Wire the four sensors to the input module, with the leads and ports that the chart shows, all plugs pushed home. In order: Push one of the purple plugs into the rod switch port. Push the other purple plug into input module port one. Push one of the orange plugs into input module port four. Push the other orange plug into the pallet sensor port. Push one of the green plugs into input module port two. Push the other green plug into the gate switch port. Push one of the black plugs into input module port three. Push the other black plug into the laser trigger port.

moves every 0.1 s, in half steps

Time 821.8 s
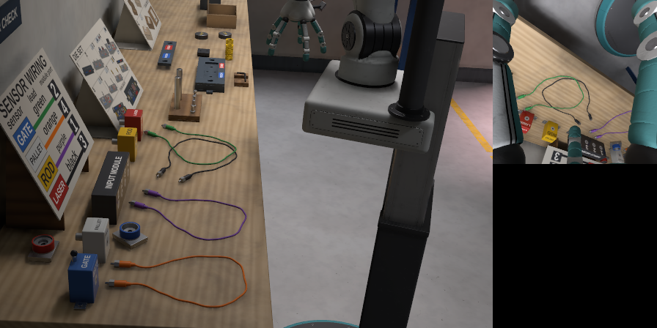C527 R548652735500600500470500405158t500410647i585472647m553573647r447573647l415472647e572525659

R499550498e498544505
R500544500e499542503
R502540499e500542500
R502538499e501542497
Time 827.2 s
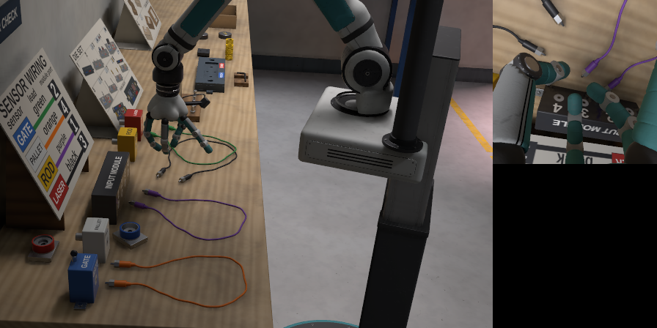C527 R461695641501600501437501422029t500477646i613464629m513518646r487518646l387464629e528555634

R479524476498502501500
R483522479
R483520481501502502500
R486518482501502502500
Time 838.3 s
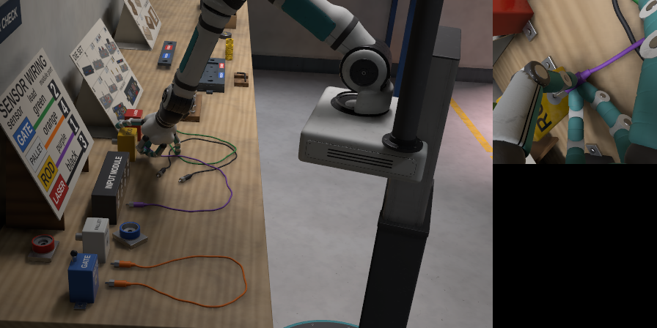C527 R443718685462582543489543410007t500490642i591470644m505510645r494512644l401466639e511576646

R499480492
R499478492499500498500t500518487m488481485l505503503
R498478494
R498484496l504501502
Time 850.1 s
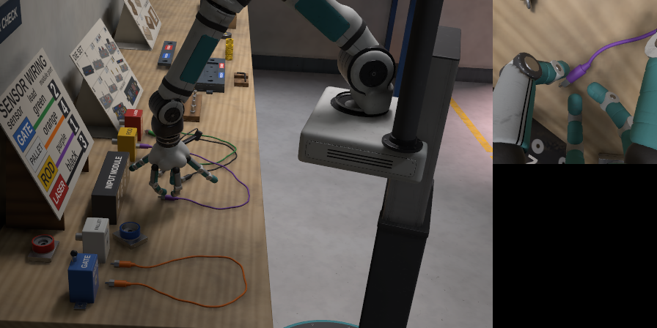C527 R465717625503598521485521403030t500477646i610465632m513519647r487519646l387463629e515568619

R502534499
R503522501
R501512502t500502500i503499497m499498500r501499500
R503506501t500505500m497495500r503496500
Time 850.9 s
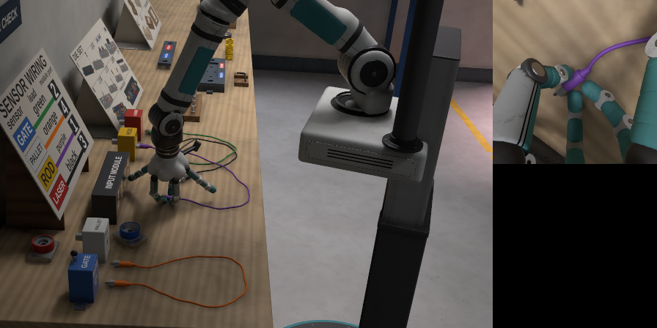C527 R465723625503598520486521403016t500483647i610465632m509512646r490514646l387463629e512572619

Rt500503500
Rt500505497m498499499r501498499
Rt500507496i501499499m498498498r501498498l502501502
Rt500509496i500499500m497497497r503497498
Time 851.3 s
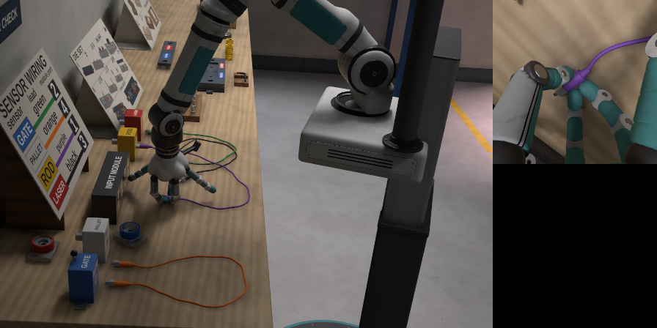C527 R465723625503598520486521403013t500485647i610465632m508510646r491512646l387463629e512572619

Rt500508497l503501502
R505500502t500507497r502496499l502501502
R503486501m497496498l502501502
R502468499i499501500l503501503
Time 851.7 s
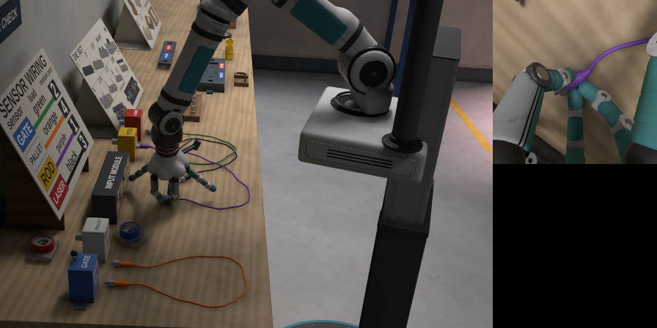C527 R465722625503598521486521403010t500487646i610464632m507510646r492512646l390465632e512572619

R502436499502498504500m499496499r502496498l501500501
R501410497506496508500i499501500m498495498
R496396486513494516500t500506497i497501502m498494497r503495497
R488398472518490523500i498500502m497494496r503494496
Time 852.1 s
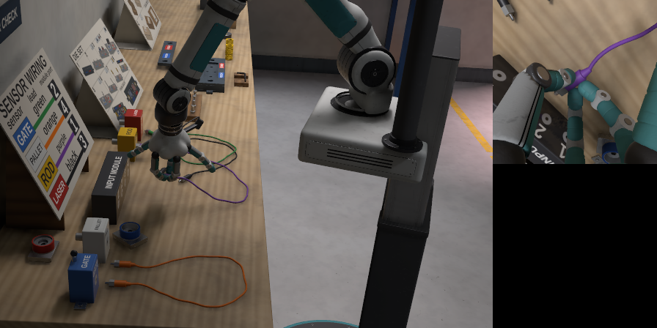C527 R463703623493596527487526404009t500488646i607465633m507510646r492511646l391465633e523560618

R471422447520488526500t500507496m497493496l501500501
R456454425521486528500t500508496i498501502m496493496r504493496
R447492414519486531500t500509495i496502503m496492495r504493495
R446522417519488531500
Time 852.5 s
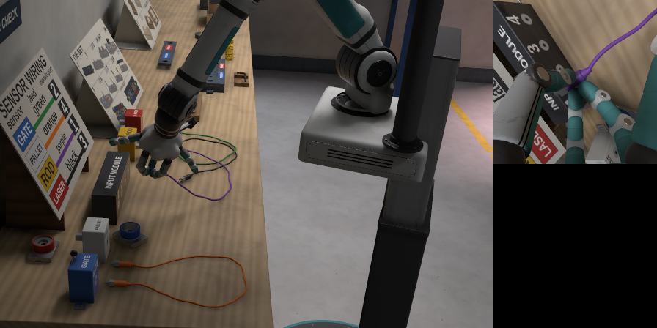C527 R453696607470587539490537408009t500488646i604466636m507510646r493511646l392465634e529557608

R459554443515490526500t500510494i497501503m495491494r505491494l501501501
R473576472510492520500t500511494i498501502m495490493l502501501
R486580493505494513500i497501502m494489493r506490494
R492570501t500512493i499500500m494488492r506489493l502500501
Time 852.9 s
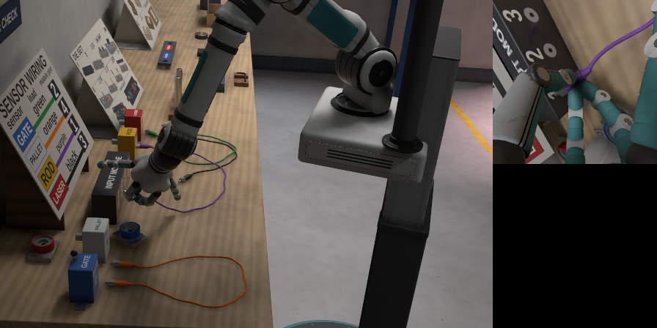C527 R447710601458580543490543410008t500489646i601468639m507510646r493511646l395466635e520570597

R495556504t500513493i499500500m493488492l505502504
R497544503t500513492i498500501m493487491r507488492l506502504
R500530500t500514492i497501502m492486490r507487491
R501516502t500514491i497501502r508486490l504501502
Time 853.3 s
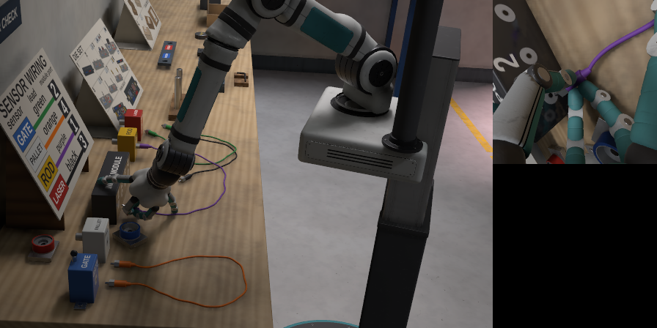C527 R445719601458580543490543410008t500489646i600466639m507510646r493511646l400467639e515578595

R501506502t500515491m491485489r508485490l503501502
hold
Rt500516490i496503503m491484488r509484489l504502503
Rt500517489i495503503m490483487r509484488l505502503
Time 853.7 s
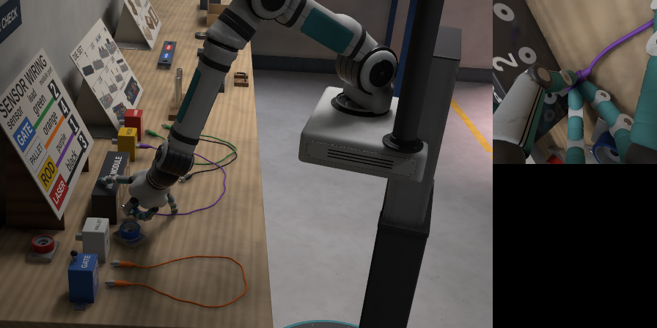C527 R445719601458580543490543410008t500489645i600466639m507510646r493511646l400467639e514578595

Ri495503504r510483487l505503503
R500504504t500518488i494504504m489482485r510482486l506503503
R494504507
R492504508t500519487i495503504m489480484r511481485
R490504506i494504504m488480484l504502503
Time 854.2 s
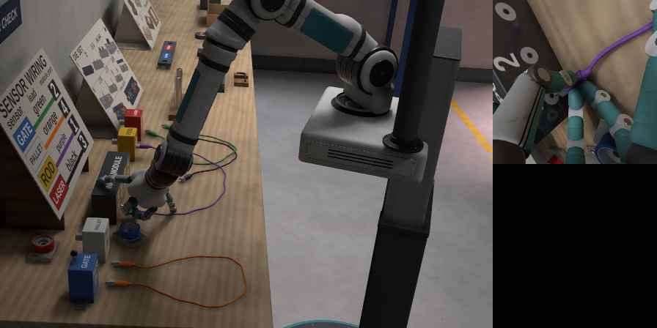C527 R444719602458580543490543410007t500490645i600466639m506510646r493511646l401467639e514579595

R489504505t500520487m488479483r512480484
R491504504t500520486i495503503m487478482r512479483
R492500501i494504504m487478481l506503504
R493496499
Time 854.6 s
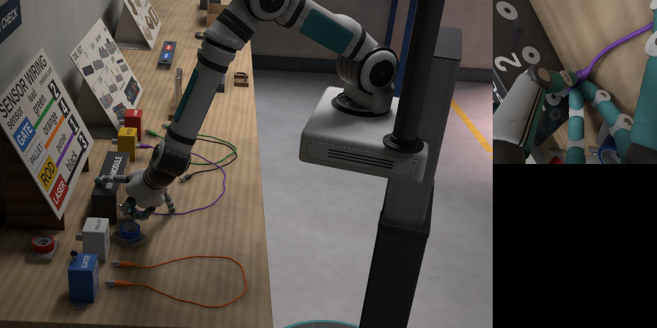C527 R444719602458580544489543411007t500490645i600466639m507510646r495511645l401466639e513579596

R494490496496500500500
R495486493497500497500t500521486i494503504r511478483l506503504
R497482493498502496500i495502503m487477481l506504504
R496480491498502494500
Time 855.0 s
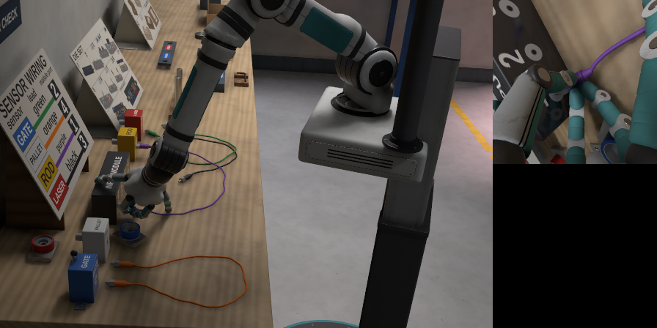C527 R443717601460581543489543410007t500490645i593470643m507510646r495511646l405468642e514578596

R497480493r510478482l506503503
R498484494498500496500m485478480r510482485
Rt500520486i499501500r509484487
hold
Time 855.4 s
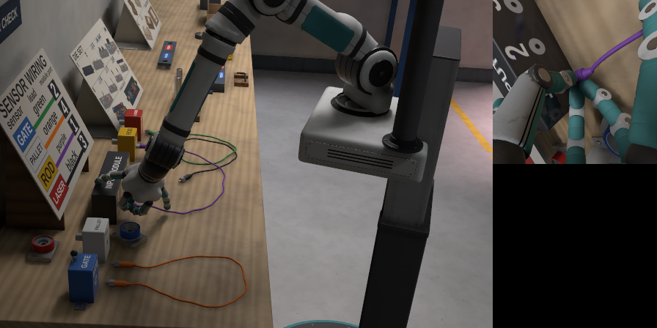C527 R443715600463582543490542410005t500490645i591470645m509508646r497508643l410471645e515577596

Ri498501500m483479480r508485489
hold
R498496501
R496496502m482479479r509486488
R494494500
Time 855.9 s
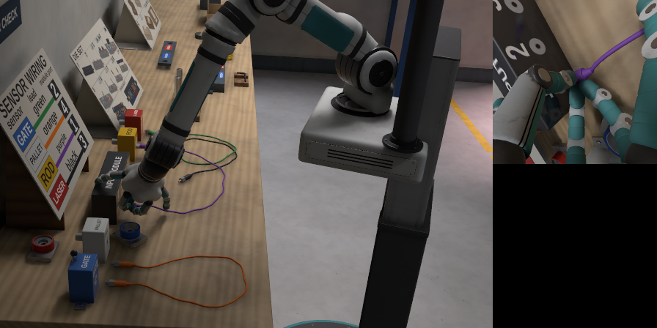C527 R443715600463582543490542410005t500490645i589471645m509508646r497508643l410471645e515577596

R491494499
R489494500
R487496501
R483496501t500524482m484482484r507484488
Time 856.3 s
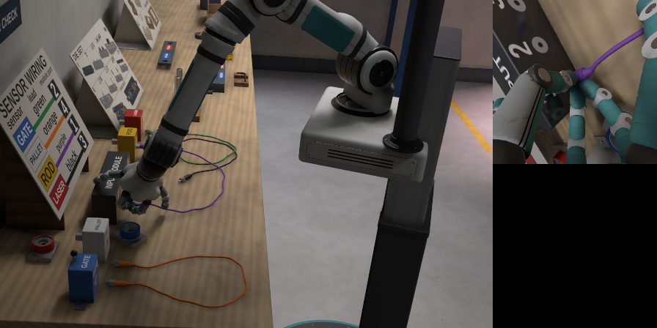C527 R442714600463582543490542410004t500490645i589471645m509508646r498508643l410471645e515577596

R481496501
R478496500
Rr506490492
R489498500
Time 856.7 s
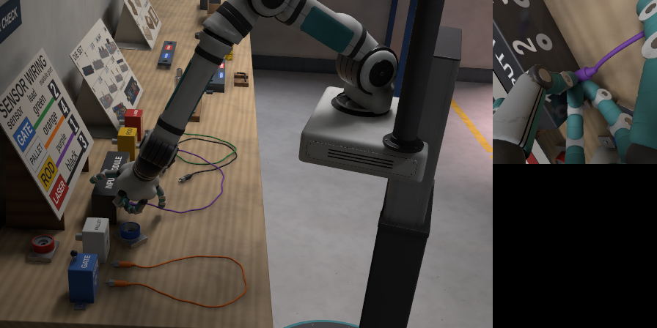C527 R440714600464582543489542410000t500491645i589471645m509509646r499502639l410471645e514578597

hold
hold
R487498499
R485498500m484481483r505492493
R492498501t500516488i506498498m488486488r501497497l494498497
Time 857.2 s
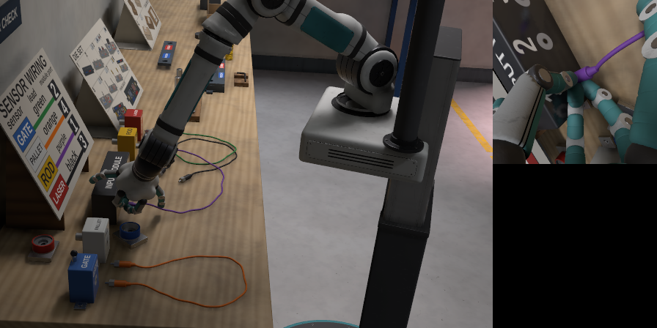C527 R440714600464582543490543410000t500491645i589471645m509509646r500501639l410471645e514578597

R500498500t500502497i517494491m496498496r494507504l487496492
R503498501t500491502i516494490m502506500r489513508l481494487
R504496500t500493502i516495488m501503500r491511508l486496491
R504486500t500490503i509497492m503504501r487516509l491497493
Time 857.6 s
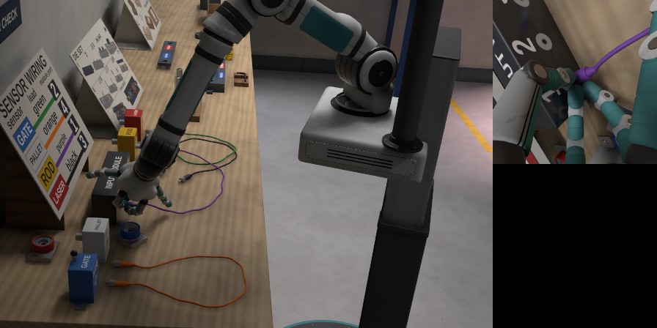C527 R440714600463582543490542410010t500485646i605466636m510513646r497507642l394465634e514577597

R507474501t500492501i509497492m503505500r485517506l495498496
R513454501i504499496m503505500r484517505l496498496
R520434502500502500500i503499497r484513504
R530420500497512497500i501500499r488507502
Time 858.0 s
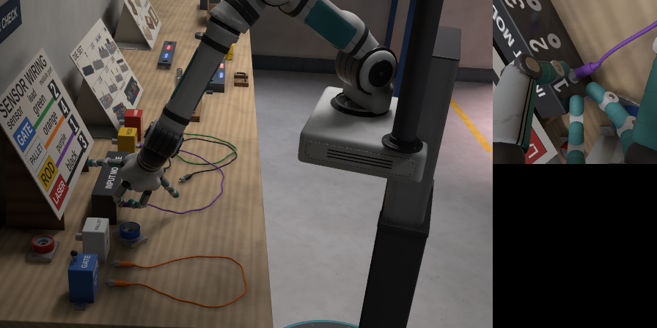C527 R443706600463582543490542410033t500477647i612464630m513518646r484525648l388463630e519570598

R536420498493524494500r493502500
R531440485488540492500r504495498l499500500
R521464472482552488500r508493498
R511484463479560487500r508493498
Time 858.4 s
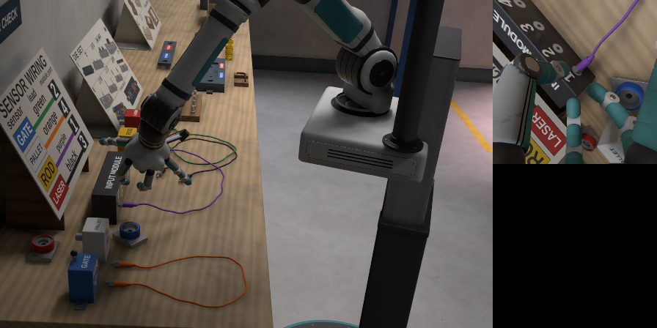C527 R449694596478588543468535412034t500477647i613464629m513518646r482523648l387463628e525564600

R506494463478562490500
R505498465476562495500
R504498468475560497500r501499500
R505496470476560499500
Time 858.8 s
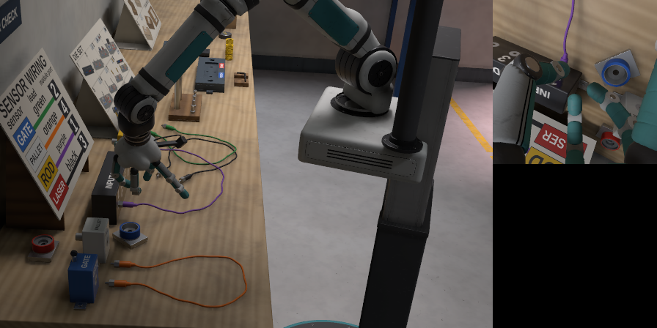C527 R450693588500595533433524430030t500477647i613464629m513518646r486519646l387463629e521567600

R505496472477560503500
R505498472476560506500
R506498474477560507500
R506496474479560511500
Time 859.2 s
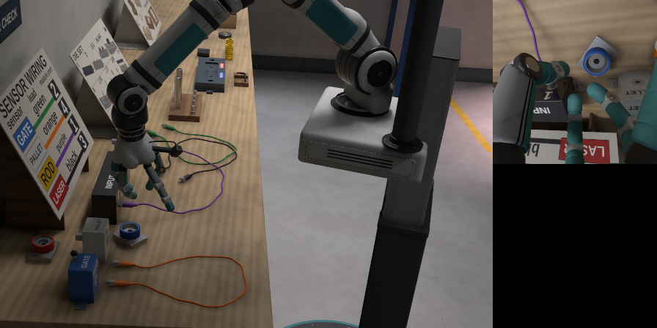C527 R451693581508599515408512463030t500477646i613464629m513518646r486519647l387463629e520567603

R506496474481560512500
R508498473484562509500
R507498471487564505500
R505500470492564501500
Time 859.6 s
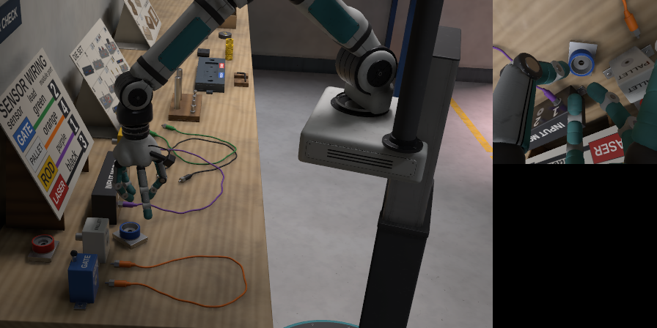C527 R452693575504600501400504508030t500477646i613464629m513518646r486519647l387463629e522565604

R505500470496566495500
R507500469497566493500
R507500471495566493500
R507502471495568493500
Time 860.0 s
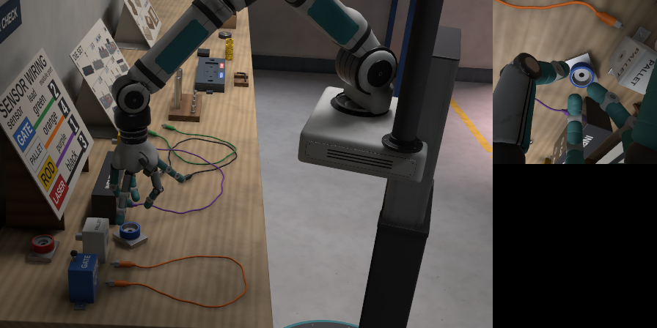C527 R453694568507600495416509554030t500477646i613464629m513518646r486519647l387463629e521566602

R505504470493568494500
R506508467493566494500
R508512466491566495500
R509516464492566497500
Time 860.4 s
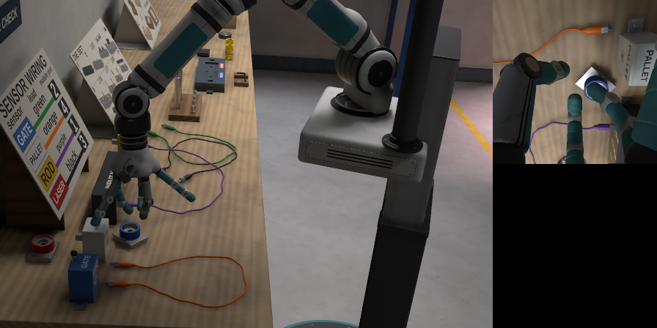C527 R453696560507599487453515587030t500477646i613464629m513518646r486519647l387463629e520568601

R507520465493564499500
R507524469493556499500
R507528475493546499500
R506526482494528500500
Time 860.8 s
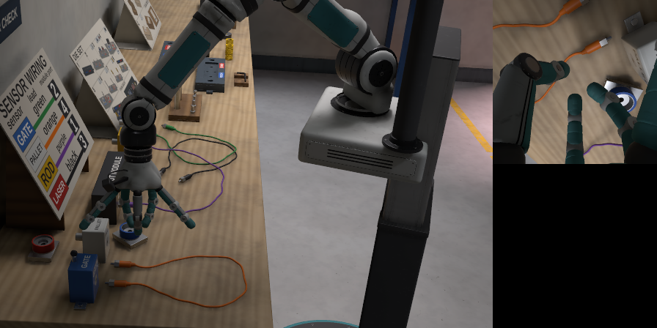C527 R454701553502598480493520598030t500477646i613464629m513518646r486519647l387463629e520569598

R505520487
R503510492
hold
hold
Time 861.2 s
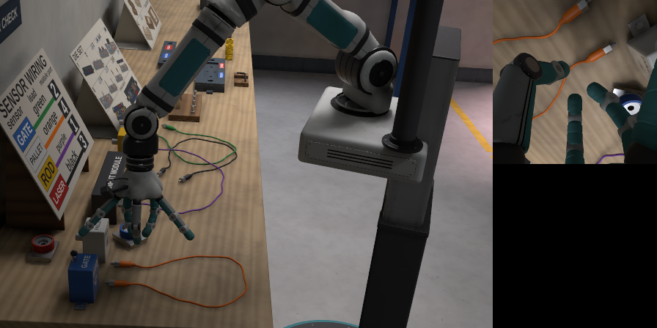C527 R455705551501598479497521598030t500477646i613464629m513518646r486519647l387463629e519571597

hold
R497504503
R488516503500502500500
R478530505
R472542505
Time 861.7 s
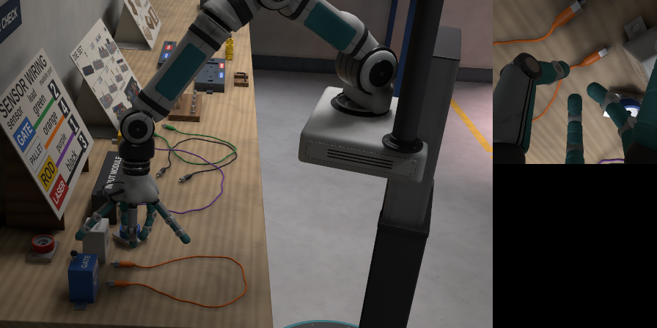C527 R452708551501598479498521598030t500477646i613464629m513518646r486519647l387463629e516575596

R476550504501502502500
R482550503
R490544502
R497536503
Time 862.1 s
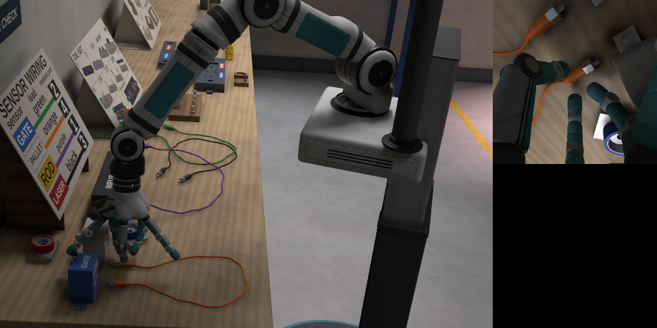C527 R447719552500598479499521598030t500477646i613464629m513518646r486519647l387463629e511584595

R501524502
R503512501t500501500m499499500r501499500
R503506501500500500500t500505500m497496500r503496500
hold
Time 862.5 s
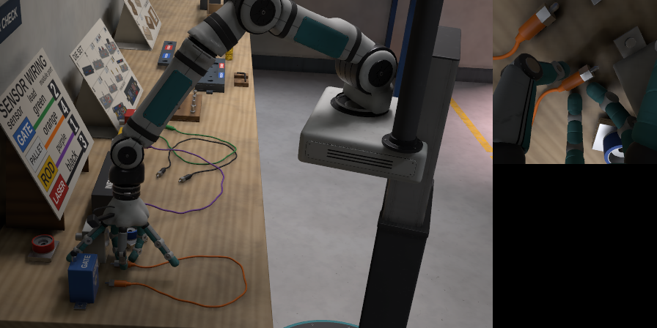C527 R447723552500598479499521598026t500479647i613464629m512517646r488517646l387463629e510586594

R503502501t500505500m498496500r502497500
R503504501t500505500m498496500r503497500
Rt500505500m498497500r502497500
Rt500503500m498497501r502498501
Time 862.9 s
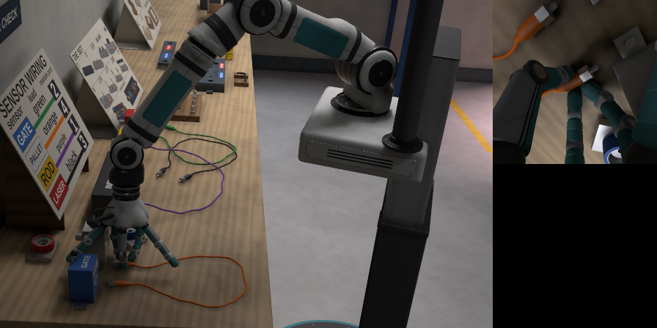C527 R447723552500598480499520598015t500484647i613464629m509512646r491512646l387463629e510587594

Rt500501500m500501501r499501501
Rt500511494i498501502m495494496r505494496l502501502
Rt500507496i495501504m498497498r502497498l503501503
Rt500507496r503497498
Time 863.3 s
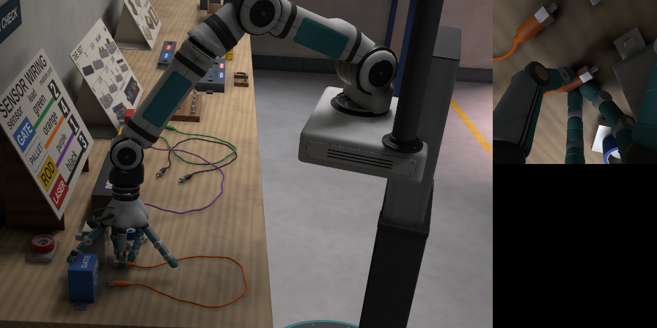C527 R447723552500598479499521598012t500485647i610464632m508511646r492512646l389464631e510587594

R504498500i496501503m499496498l502501502
R503484503i498501502r501497498
R502464504t500506497
R502434504499500503500r500497499
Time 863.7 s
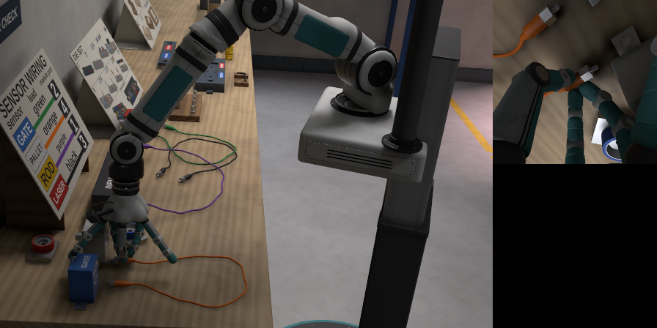C527 R447719552500598479499521598010t500488645i607465634m508511646r493511645l390464632e511584595

R503408503498500505500i499500501m498496498r501496499l501500501
R503390503497502508500t500505498i498500501m497495497r502495498
R505386511495502509500t500506497m497494497r502494497
R508392534493500509500t500507497i498501501r503494497l501500501
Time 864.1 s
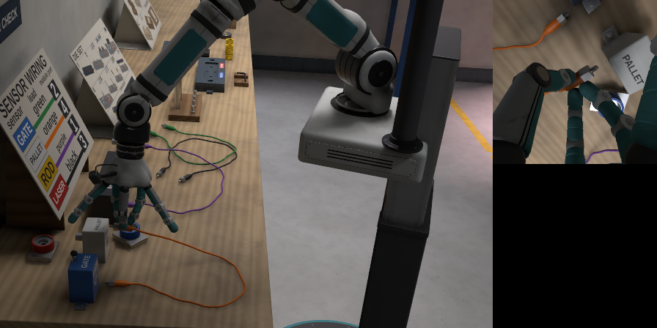C527 R447696554493597476498524597009t500488646i605466635m508511646r493511646l391465633e519569599

R510408561492500512500t500507496i498501501m496493496r503493496
R513438588492502512500t500508495i498501502m496492495r504493495l502501501
R515468609492502512500t500509496i498501502m495491495r504492495l502501501
R515488618491500515500t500509495i498501502m495491494r505491494l501501501
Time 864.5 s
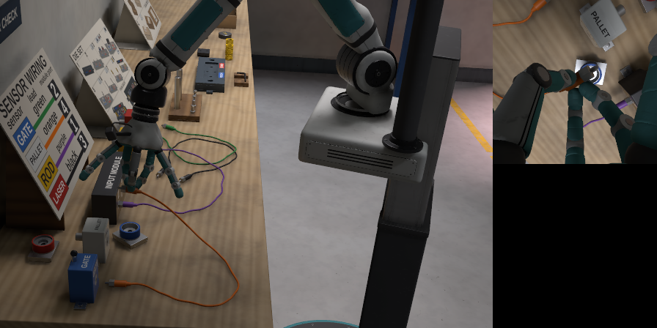C527 R449685573484594470497530595009t500489646i603467637m507511646r493511646l394466635e529556611

R515496619492500516500t500510495i498501502m494490494r505490494l505502504
R517498619492502516500t500510494i498501501m494489493r506490493l506502504
R517500619492502516500t500511494m493488492r506489493l504501503
R517500619494500516500t500512493r506488492l503501502
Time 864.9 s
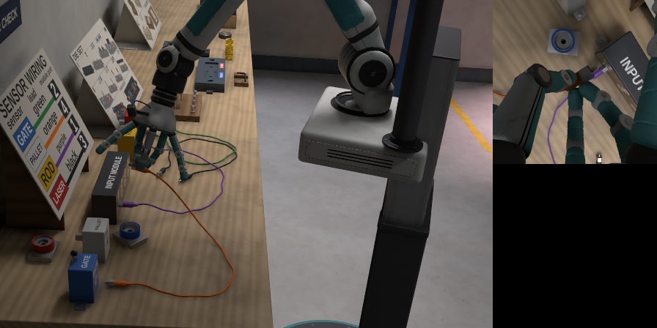C527 R451685598472589464494536593008t500489645i600468639m507511646r493511646l398467638e534551624

R517502619493500514500i498500501m493487491r507488492l503501502
R517506619493500514500t500513492m492486490r507487491
R516512617493500514500i497501502l503501502
R516520615495500513500t500514491m492485489r508486490
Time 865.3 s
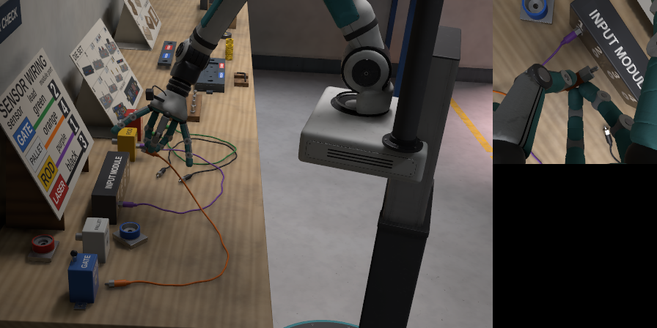C527 R454686623463584459490540591008t500489645i598468640m507511646r493511645l402468640e535551636

R514528611496502512500i498501502m491484488r508485489l502501501
R515530598497502508500t500515491i498501501r509484489l502501501
R512526580496500506500t500515490i498501501m490483487r509484488l502501501
R507518553
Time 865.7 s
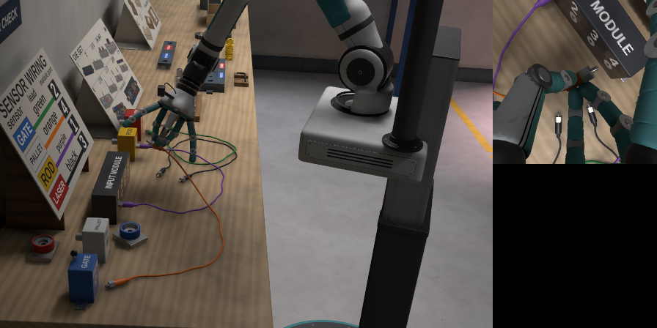C527 R456692643458580457488543590008t500490645i596469642m507511646r493511646l404469642e532555648

R507510532501500502500t500517489i498500501m490481485r510482486l502500501
R505504513
R502500506t500517489i497501502m489480484r511481485l503501501
hold
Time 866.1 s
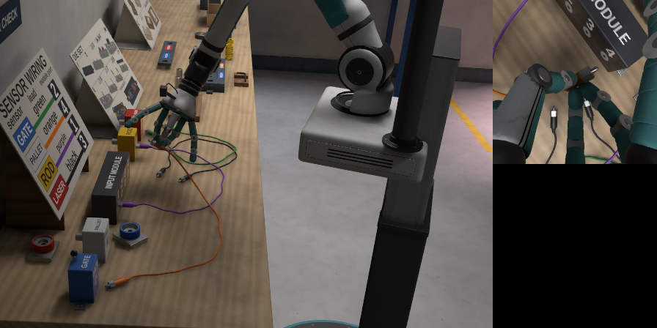C527 R456694645458580457488542590008t500490645i594470643m507511646r493511646l407470643e531556651

Rt500518488i497501501m488479483r512480484l503501501
Rt500519487i498501501m488478482r512479483l502500501
R496508500
R487520499t500520486i498500501m487477481r513479482l502501501
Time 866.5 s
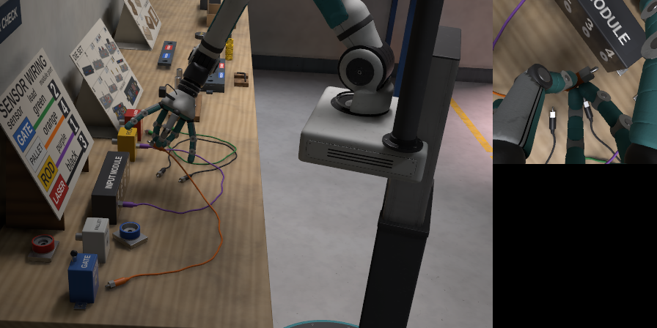C527 R455695645458580457488542590007t500490645i591471644m507511646r493511646l409470644e531557651

R476538499
R467552499
R465558499
R470560500t500519488r512478482l501500501
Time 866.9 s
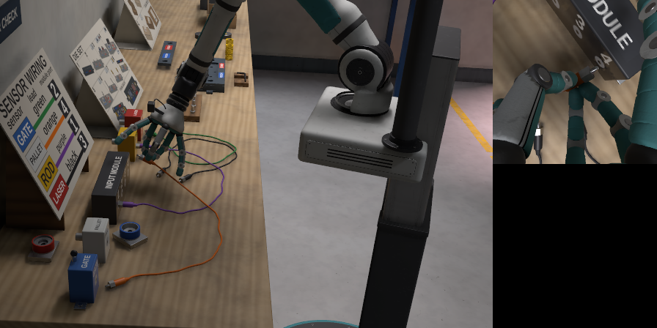C527 R448706645458580457488542590007t500491644i590470645m507511646r494511646l410471644e521566653

R480556500
R487550501
R492540501
R496530502
